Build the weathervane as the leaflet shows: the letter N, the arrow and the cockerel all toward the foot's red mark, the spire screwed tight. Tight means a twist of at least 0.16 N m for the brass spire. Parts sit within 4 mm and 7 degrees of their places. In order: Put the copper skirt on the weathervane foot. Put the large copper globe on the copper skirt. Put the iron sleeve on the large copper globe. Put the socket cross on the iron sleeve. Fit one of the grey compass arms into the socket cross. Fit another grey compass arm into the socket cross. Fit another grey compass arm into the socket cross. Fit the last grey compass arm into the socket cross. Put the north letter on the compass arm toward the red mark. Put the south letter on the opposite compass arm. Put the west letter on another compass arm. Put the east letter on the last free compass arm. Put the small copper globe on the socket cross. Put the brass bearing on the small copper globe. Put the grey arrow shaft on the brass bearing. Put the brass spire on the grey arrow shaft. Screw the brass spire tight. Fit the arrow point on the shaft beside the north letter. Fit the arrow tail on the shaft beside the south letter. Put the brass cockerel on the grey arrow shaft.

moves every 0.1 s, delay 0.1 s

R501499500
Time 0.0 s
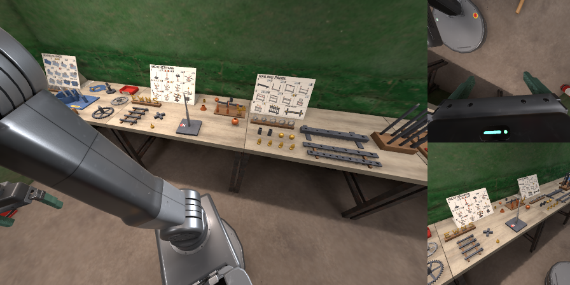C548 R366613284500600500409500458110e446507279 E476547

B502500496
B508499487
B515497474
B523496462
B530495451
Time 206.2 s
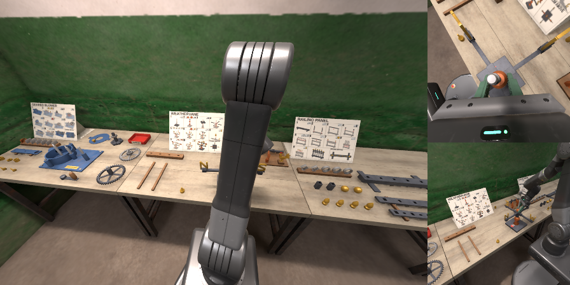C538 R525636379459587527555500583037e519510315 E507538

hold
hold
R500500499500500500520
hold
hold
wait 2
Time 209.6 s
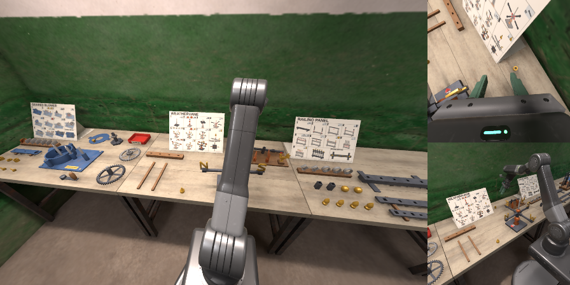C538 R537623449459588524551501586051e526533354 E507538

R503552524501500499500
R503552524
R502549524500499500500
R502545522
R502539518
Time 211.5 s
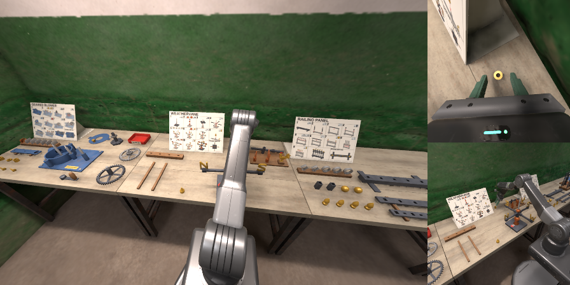C538 R540665470459588523549500587051e531569380 E507538

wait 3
R499502499
R498505499
R497511500
R496515500
R495519500
R495519500
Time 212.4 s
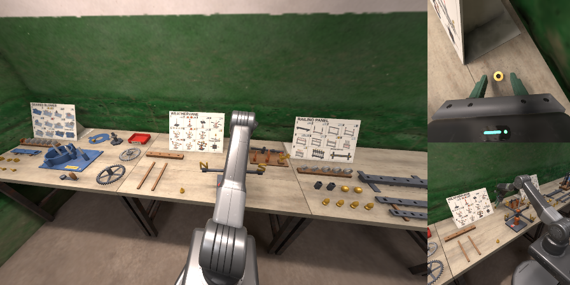C538 R539670470459588523549500587051e531571382 E507538

R496514500
R498507500
R499502500
hold
hold
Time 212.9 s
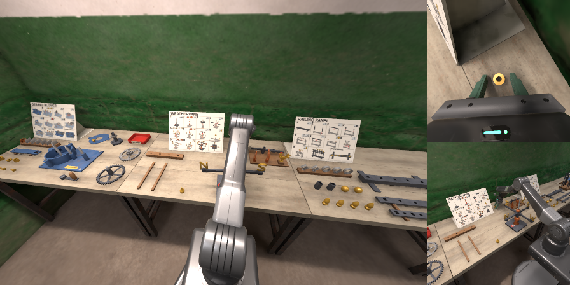C538 R537677471459588523549500587051e531575383 E507538

R500499499499501500460
R500499499499501500460
R499499499500500500460
hold
R500499499500500500466
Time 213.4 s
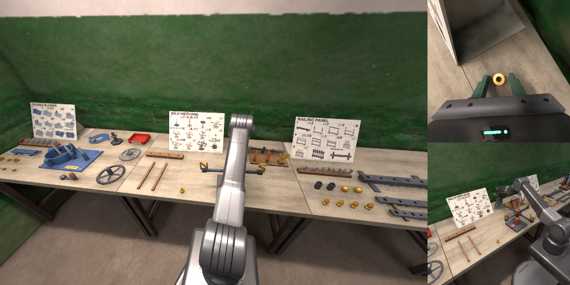C538 R537677471459588523550501587034e530575383 E507538

hold
hold
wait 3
R500496499
R500493499
R499487499
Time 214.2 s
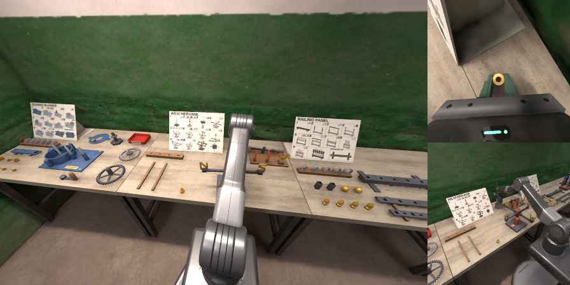C538 R537676471459588523550501587022e530575383 E507538

R499481498
R499473491
R498466482
R497458472
R496455465500501500500
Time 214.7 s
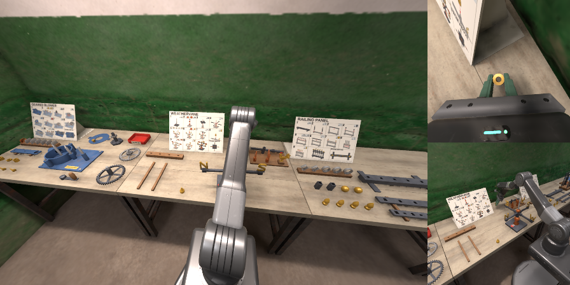C538 R537662465459588523550500587022e530565379 E507538

R496453461
R496453461
R497453461499500500500
R497454461
R496453461499501500500
